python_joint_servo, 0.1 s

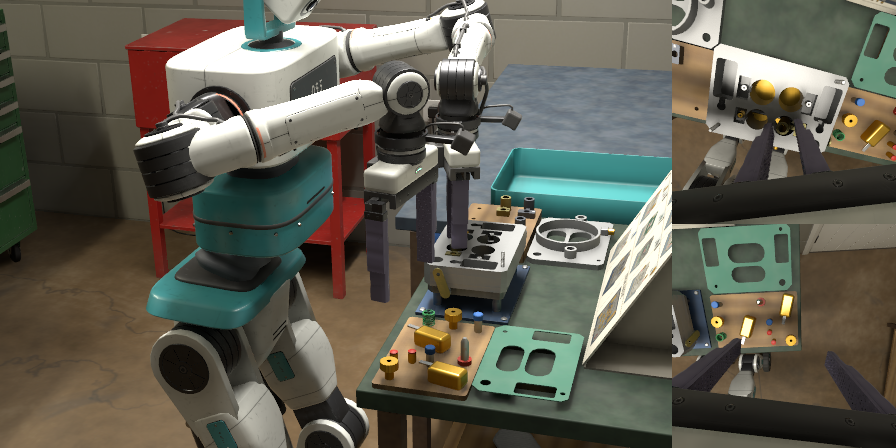R joints 119 68 -102 106 -75 101 -132, 411 -351 168, 0 0 -100, -15 -99 0, 128. L joints 105 1 -96 84 106 -86 107, 410 -69 107, 0 0 -100, 42 -91 0, 32. Torso joints 356. Base. Camera 826 -1628 794, -34 86 -38, 93 36 -4
right.servo_j([2.078, 1.183, -1.778, 1.858, -1.315, 1.768, -2.306])
right.gripper.move(0.128)
left.servo_j([1.838, 0.013, -1.673, 1.466, 1.850, -1.504, 1.866])
left.gripper.move(0.032)
torso.move(0.356)
base.move(0.000, 0.000, 0.000)

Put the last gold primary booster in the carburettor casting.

right.servo_j([2.078, 1.182, -1.777, 1.858, -1.315, 1.768, -2.305])
left.servo_j([1.866, 0.051, -1.646, 1.488, 1.872, -1.538, 1.857])
left.gripper.move(0.034)
